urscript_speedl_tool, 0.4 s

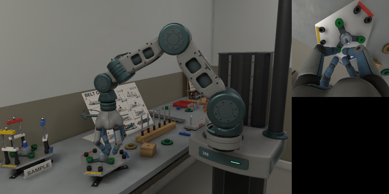R -147 379 812, 0 100 0, 78 0 62, 23, tips 0 -22 157, 20 0 156, 0 20 156, -20 0 156. Base. Camera 492, -1 22 98, 100 4 0

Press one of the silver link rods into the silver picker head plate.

speedl(in_tool([0.108, 0.171, -0.065, -0.01, -0.01, 0.24]), a=5)
rq_move(202)
set_thumb([0.000, 0.000, 0.000])
set_index([0.000, 0.000, 0.000])
set_middle([0.000, 0.000, 0.000])
set_ring([0.000, 0.000, 0.000])
set_base([0.000, 0.000, 0.000])
